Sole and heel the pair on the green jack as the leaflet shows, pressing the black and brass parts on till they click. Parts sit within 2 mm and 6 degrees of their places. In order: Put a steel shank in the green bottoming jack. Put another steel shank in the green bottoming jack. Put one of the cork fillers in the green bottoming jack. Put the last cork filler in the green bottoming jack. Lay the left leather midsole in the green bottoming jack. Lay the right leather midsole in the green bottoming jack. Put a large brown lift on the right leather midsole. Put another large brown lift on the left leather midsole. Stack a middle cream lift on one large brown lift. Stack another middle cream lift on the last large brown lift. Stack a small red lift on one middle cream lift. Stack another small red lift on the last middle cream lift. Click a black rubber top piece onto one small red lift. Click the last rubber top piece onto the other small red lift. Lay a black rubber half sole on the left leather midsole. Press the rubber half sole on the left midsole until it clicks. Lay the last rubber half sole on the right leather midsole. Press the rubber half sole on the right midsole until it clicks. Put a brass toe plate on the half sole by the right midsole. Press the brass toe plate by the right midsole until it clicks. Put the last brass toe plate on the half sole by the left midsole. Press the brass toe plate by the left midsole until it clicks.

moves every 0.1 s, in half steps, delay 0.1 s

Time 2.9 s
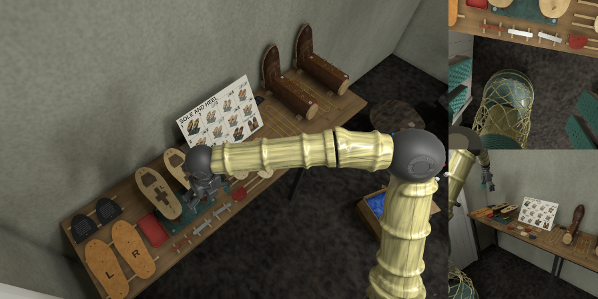C557 R483727353501600500583499556112e599642340

hold
R498506500500502500500
R498514500500508500460
R496530502498516498460
R492546502498524498460
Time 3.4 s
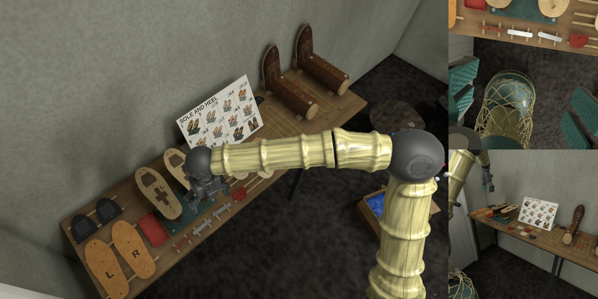C557 R483729354501600500585499552091e598642339

R488560505496528498460
R488570505496532498470e468508505
R488574505496536500500e466510507
R488572505496536500500e464510504
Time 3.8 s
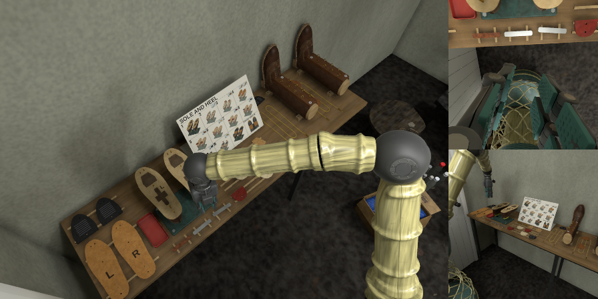C557 R480744355502600496596499529032e590644340

R488572503496536500500e462510502
R488572503496536500500e462512502
R488572505496536500500e460512502
R488572507496536500500e460514504
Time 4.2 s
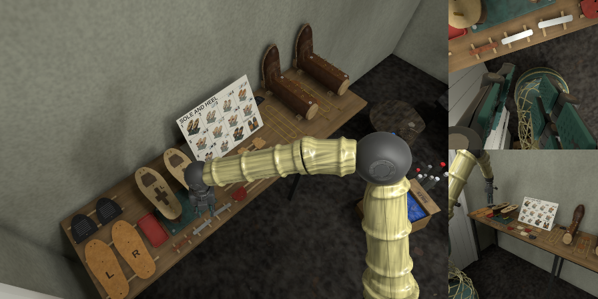C557 R478758355501600493600499505032e584645340

R488574507496536500500e460516506
R488574505496536502500e460518506
R486572505496536502500e460518506
R488572507496536502500e458520506
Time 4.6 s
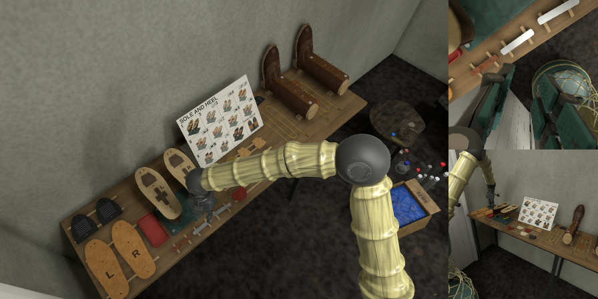C557 R475776357498599490597499475032e572650342

R488572507496536502500e458522506
R488572507496536502500e458524506
R488572507498536502500e458524506
R488572505498536502500
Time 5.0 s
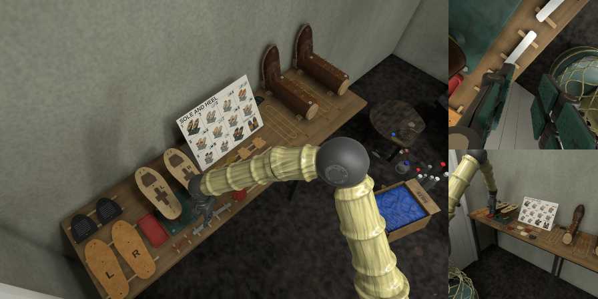C557 R473790358494599488588499453032e566654343

R486570505498534504500
R486570505496534504500
R490564504498530504500
R492556500498524502500
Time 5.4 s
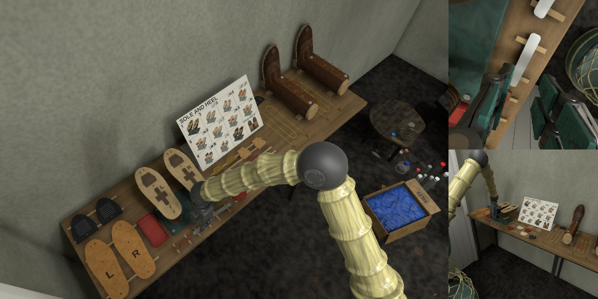C557 R470806360489599488573500432032e556660344

R494542496500518502500
R494530496500510502500
R498516498500504500500
hold
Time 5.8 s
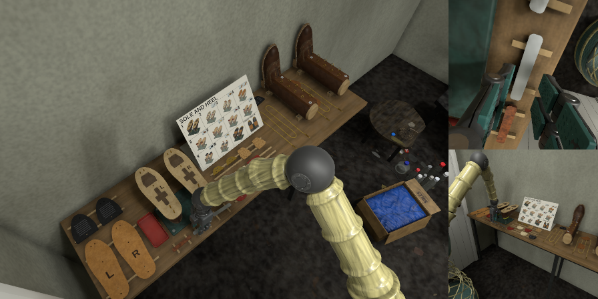C557 R469814359487599489565500424032e549665344

R500500500
hold
R500500498500500500492
R498506500
R494516500e496512510
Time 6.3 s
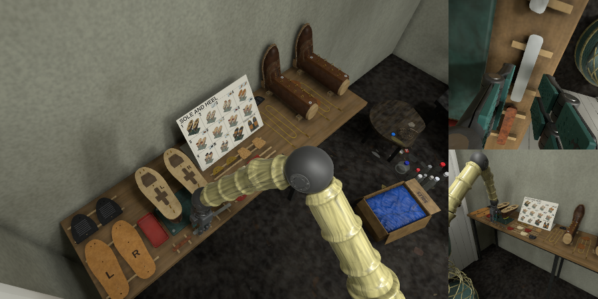C557 R469815359487599489565500424023e549665344

R494520500
R496518498
R498510498500500502500
R500506498
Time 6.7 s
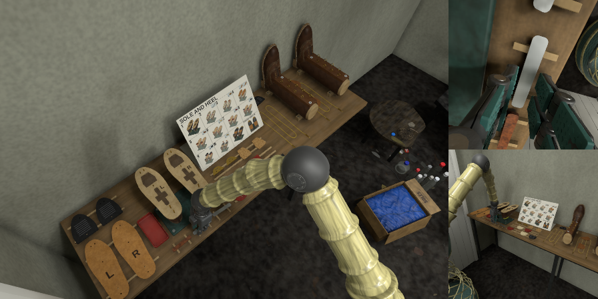C557 R468818359487599489565500424024e547668346

hold
hold
R498500498500500500488
hold
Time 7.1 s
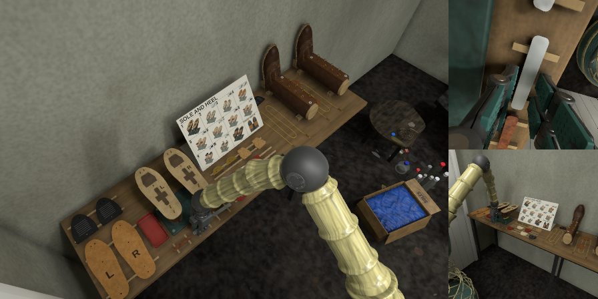C557 R468819359486598489565500424024e547668346

hold
hold
hold
hold
R502486502500498500500
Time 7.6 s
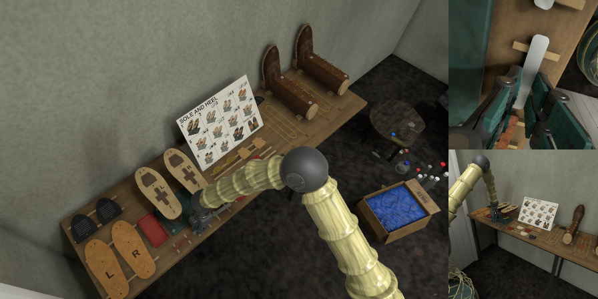C557 R468819359486598489565500424015e547668346

R504470504500494500500
R504450504500484500500
R502436504500472500500
R496426504500464500500
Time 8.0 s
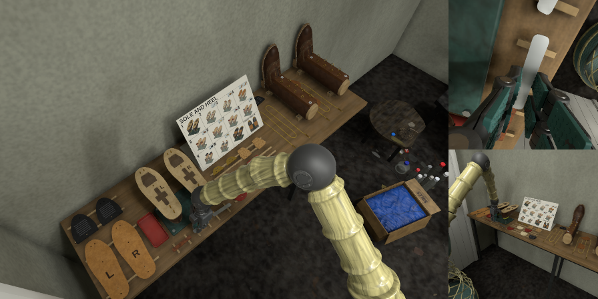C557 R468809360488598487573500432015e553664346

R492422504500462498500e543484512
R488418503500462498500e539488512
R486420501500462500500e535490513
R484422503500460500500e531494513
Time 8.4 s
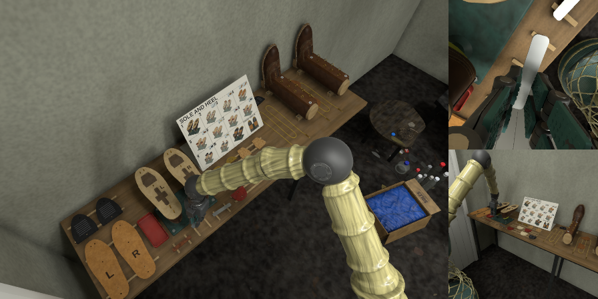C557 R466792360492598484590500455015e562660348

R484424507500460500500
R481428513500462500500
R477432517500462500500
R471446521500460500500
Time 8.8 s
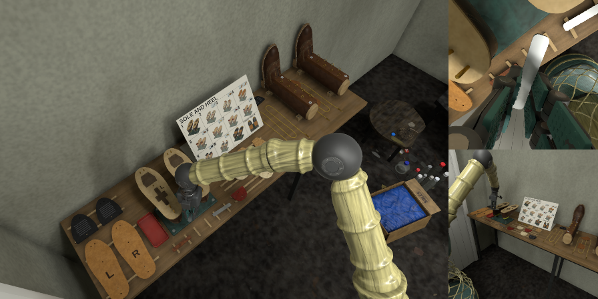C557 R462776363497598483599500484015e566660351

R461462526500460500500
R453480530500462500500e469542525
R447494530500462500500e459550526
R443504530500462500500
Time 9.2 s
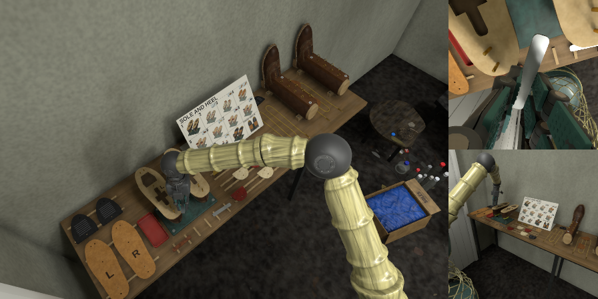C557 R453771369502598482599500513015e560668356

R439510531500462500500
R439512531502462502500
R439514531502462502500
R445518530500462500500
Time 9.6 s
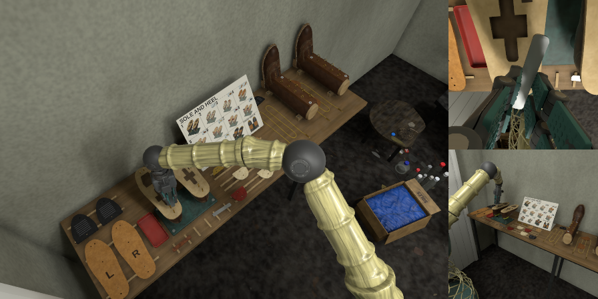C557 R440773376507598484591500541015e547681358

R451524526500462500500e446562506
R465530516502468502500e460550508
R480534507502476502500
R494530500502484502500
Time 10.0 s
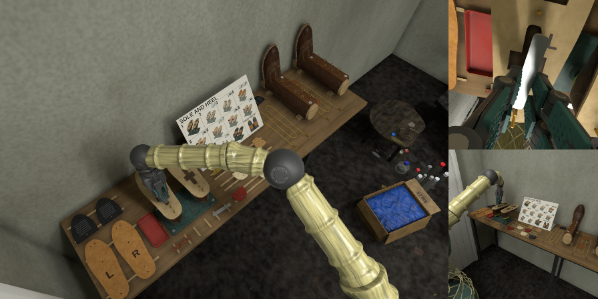C557 R432779380511598485579500561015e538692359

R500522498500490500500
R502512498500496500500
hold
hold
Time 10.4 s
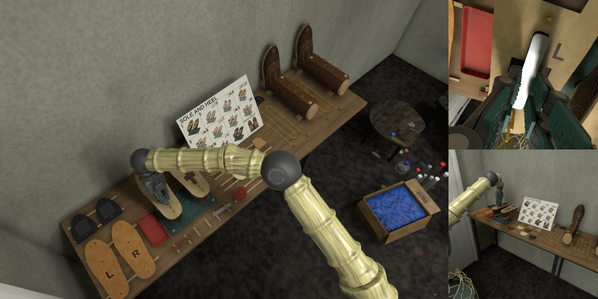C557 R432783380511598486576500565015e537693359

R500498498
hold
hold
R500504500
R502510502
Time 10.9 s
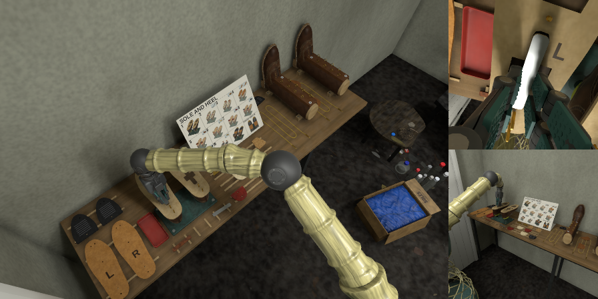C557 R432783380511598486576500565015e537693359

R500512502
R500510500
R500508498
R500506500
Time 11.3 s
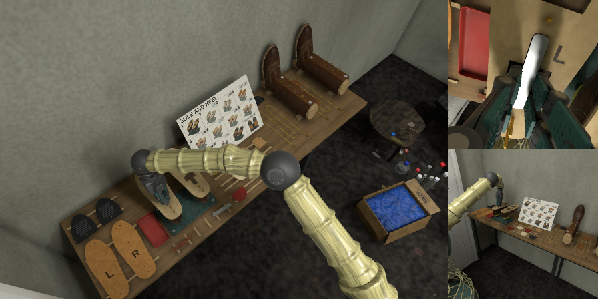C557 R432785380511598486576500565015e537694359

R500502500
hold
hold
R500500500500500500510
R500500500500500500505
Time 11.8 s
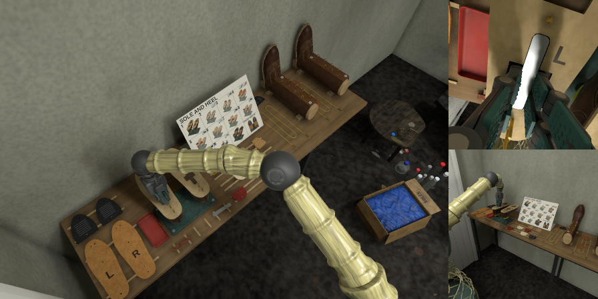C557 R432785380511598486576500565015e537694359

hold
hold
hold
hold
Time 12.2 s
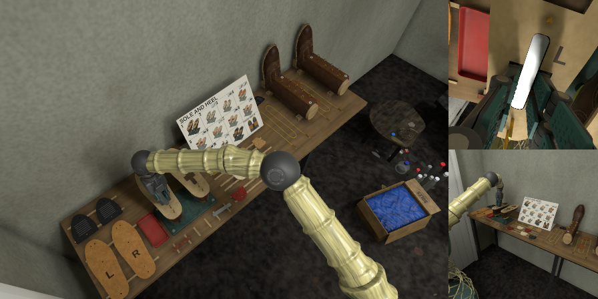C557 R432785380511598486576500565020e537694359

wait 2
R500492500
R498478502500498500500
R500456504500490500512
R508436502500480500500
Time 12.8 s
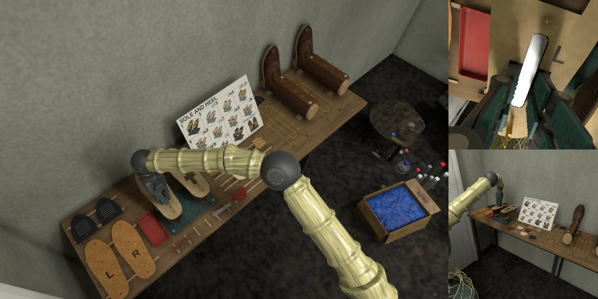C557 R432782381512598487575500566021e537693359

R524436497500472500500e528470501
R546452488500466500500e546462510
R565478479500462500500e559458516
R577494473500462500500e569456517
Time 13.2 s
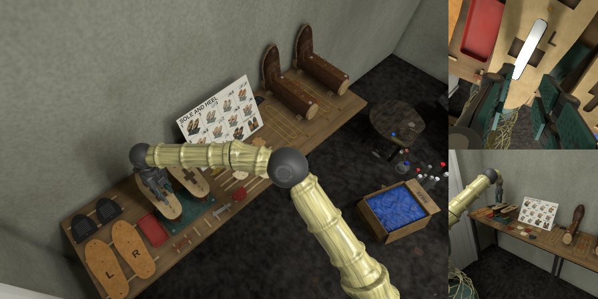C557 R439771379514598489559500581032e546684360

R581508467500462500500e569464519
R581514469500462498500e567468517
R579520471500462498500e563476519
R577526473500462500500e563482519
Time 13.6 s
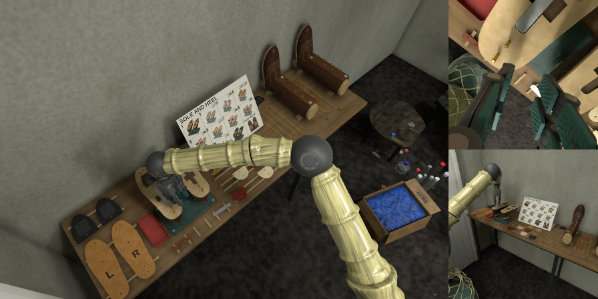C557 R456773373516598494533500594032e561677364

R577530477500462500500e561488519
R575536483500462498500e557496522
R574540491500462498500
R570542499498462498500
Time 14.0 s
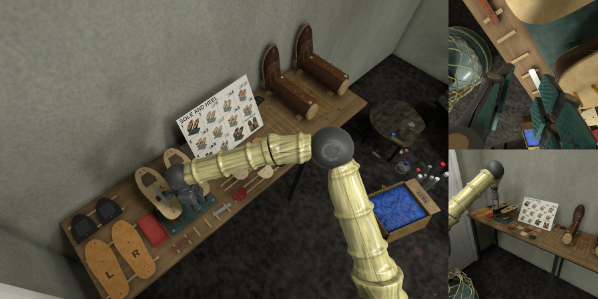C557 R472780368517599500505499600032e574675368

R568542505498462500500
R565544511500462500500e551516528
R559546518500464500500e545522528
R551550522500464498500e537524526
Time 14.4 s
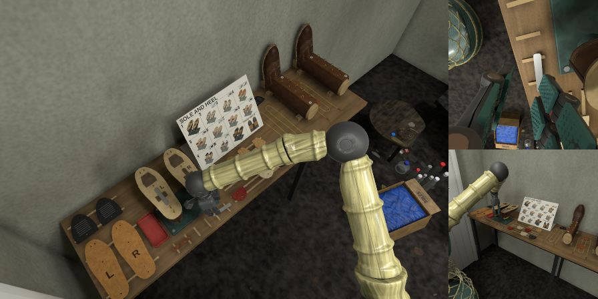C557 R485788369517599504480500598032e582677373

R535558531500462498500e525532527
R516568541500464500500e507542530
R504572544502470500500e497546528
R498568536502478500500
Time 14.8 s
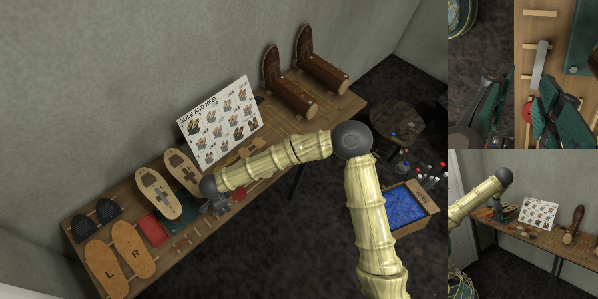C557 R493803377515598508452501587032e587687380

R497554520500486500500
R498534510
R502520504
hold
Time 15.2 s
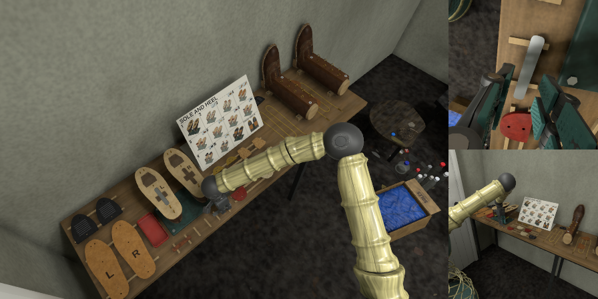C557 R493813381515598509444501583032e585692382

hold
hold
R498500498
R498500498500498500500
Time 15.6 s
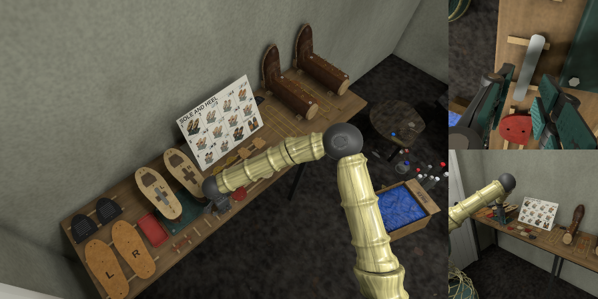C557 R493814382515598509444500583032e585692382

R498500498
hold
hold
hold
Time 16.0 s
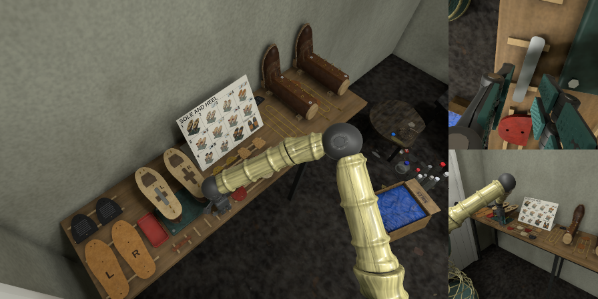C557 R493814381515598509443500582032e585692382

R502512502500500500492
R504524504e498516508
R504524502
R502518502
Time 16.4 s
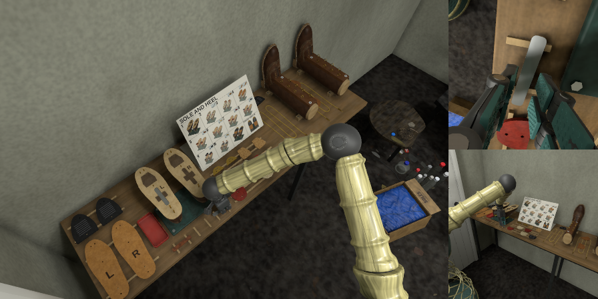C557 R494818382515598509444501583024e585694383

R500508500
R500502498
R500500500502500500488
hold
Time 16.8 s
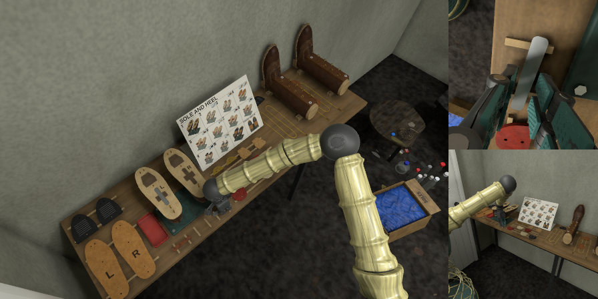C557 R494819382515598510443500582024e584694383

hold
hold
hold
R500500498500502500496
hold
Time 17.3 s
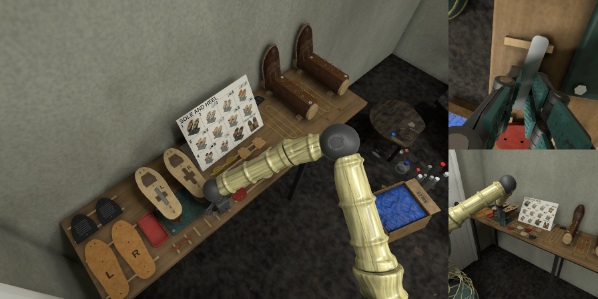C557 R494819382515598510444500583015e584694383

hold
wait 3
R502500502
hold
hold
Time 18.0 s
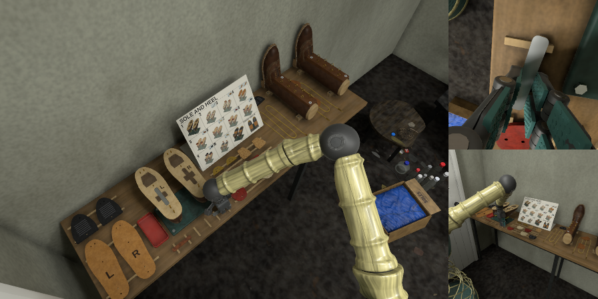C557 R494819382515598510444500583015e584694383

hold
R498486498
R498468496
R506442490500502500500e528474493
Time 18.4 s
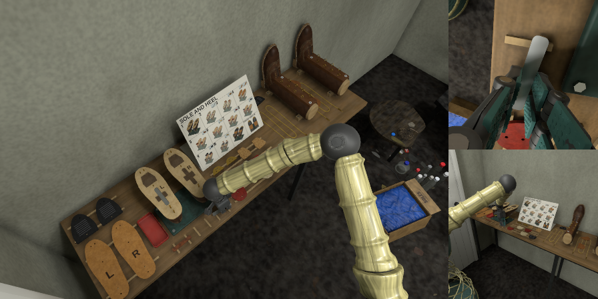C557 R494816382515598510444500583015e585692383

R511422486498506500500
R514404489498514500500
R510398494500522500500e535448477
R498394502500528500500e525454475
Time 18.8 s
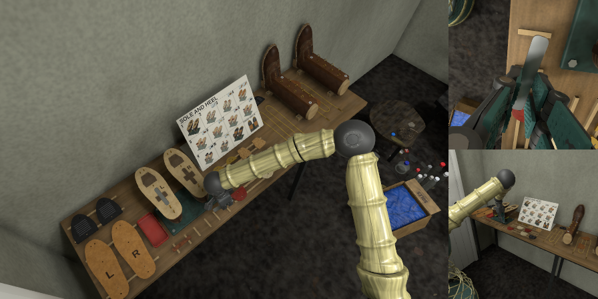C557 R496797380515599508453500588015e593683379

R488394508500532498500e511458474
R481400513500536498500e501462474
R476410511500538498500e493466474
R476430509500538500500
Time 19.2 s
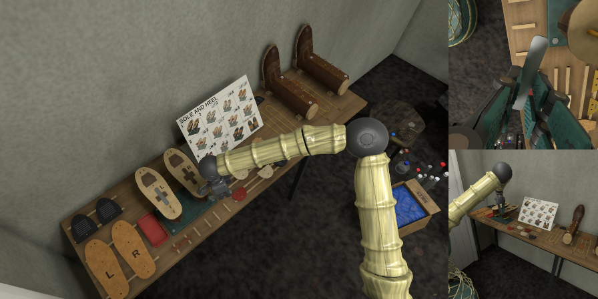C557 R493776382517598504477500597015e594674373

R474450511500536500500
R469472517500536500500
R459486524500538500500
R451496532500538500500e452512500
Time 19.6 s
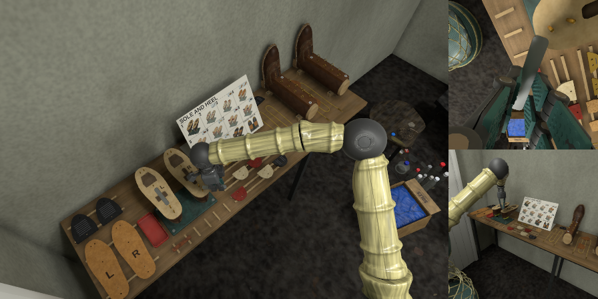C557 R486768386517598499505500600015e588672370

R447500536500536500500e448520502
R448504538500536500500e446520500
R448504538500536500500e446520496
R445504534502536500500e446522496
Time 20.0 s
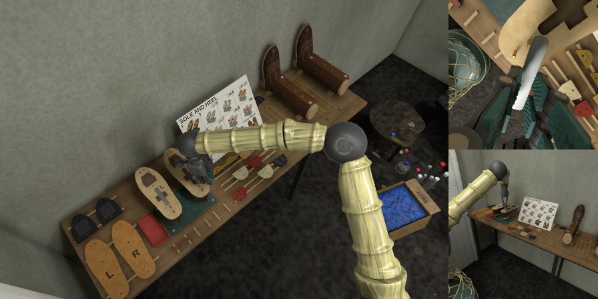C557 R476768393517598494529500596015e579675370

R447504532502538502500
R449506532500538502500
R451510532500536500500
R457524526500536500500
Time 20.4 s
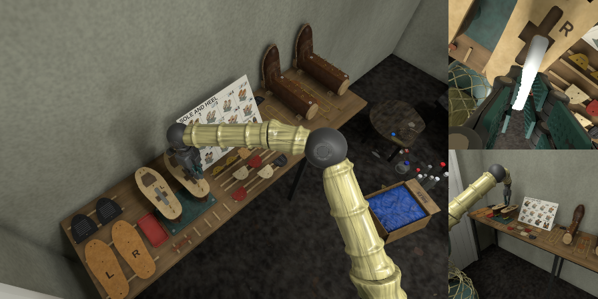C557 R464770401515598489557500582015e564682369

R467536519502534500500
R482544511502528500500
R494544502500522502500e494520510
R500538498500516502500e505516512
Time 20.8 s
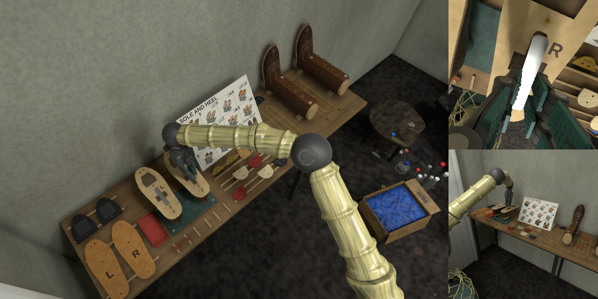C557 R459777404513598487572500569015e559686369

R504528496
R502512498500502500500
R500502498
hold
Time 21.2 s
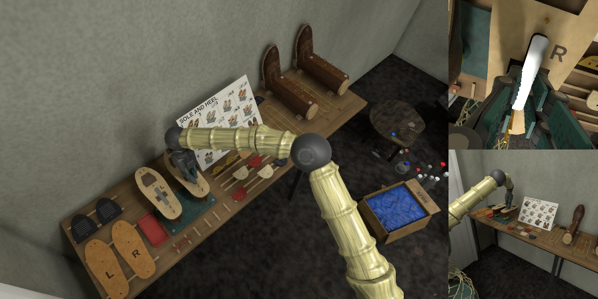C557 R459783404512598486576500565015e559689371

hold
R500504500
R500510498
R500512498
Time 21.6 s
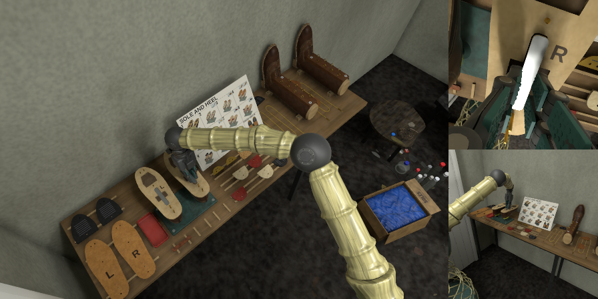C557 R459784404512598486576500565015e559689371

R500510500
R500508500
R500506498
hold
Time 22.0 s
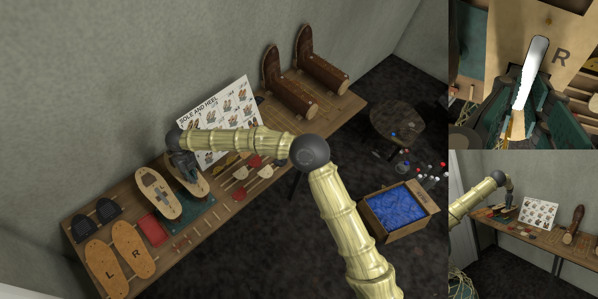C557 R459785404512598487576500565015e558690371

hold
hold
R500502500500500500510
R500500500500500500505
hold
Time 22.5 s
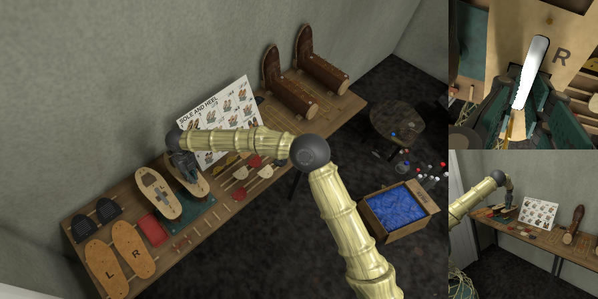C557 R459785404512598487576500565023e558689371

R500498500
R498486502
R500472508500500500540
R519466525502500502540
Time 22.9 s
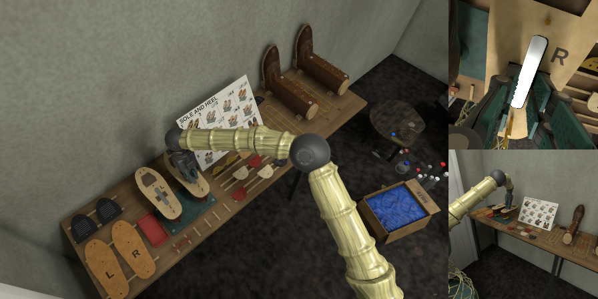C557 R459783404512598487576500565020e559688371

R544470546502500502540e543488514
R565490563502498504531e557496524
R575512571504498504500e563502529
R579524573504498502500e563506527
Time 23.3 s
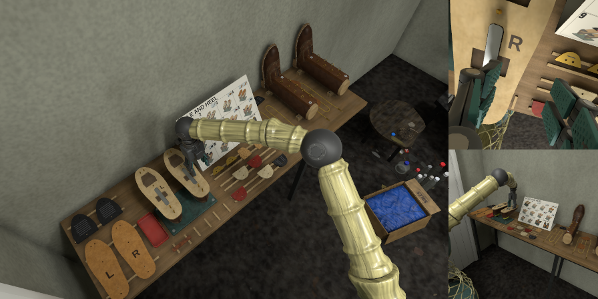C557 R469780415509599489575500566060e566687373

R581524571504498502500e563508527
R583528569504496504500e565510525
R583528567504498504500e563512525
R583530567504498502500e561514523
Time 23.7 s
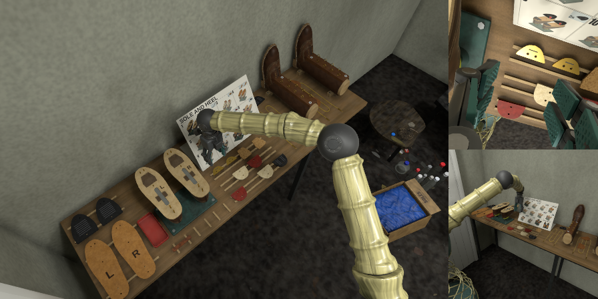C557 R489786432507599492574500567065e584689381

R581532565504498502500e559516522
R581534565504498504500e559520522
R583536565504498504500e559522520
R583536565504498504500e559522518
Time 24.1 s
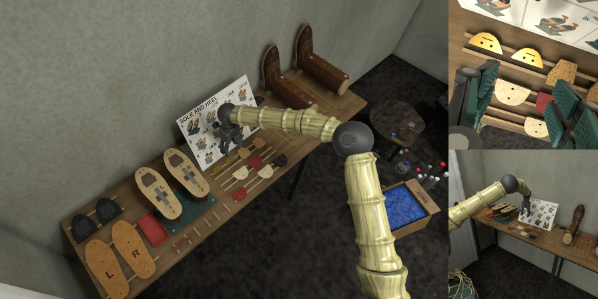C557 R507794446505600494573501569065e597694385

R583536565504498502500e557526518
R583534563506498502500
R583534561506498504500
R581536559504498504500
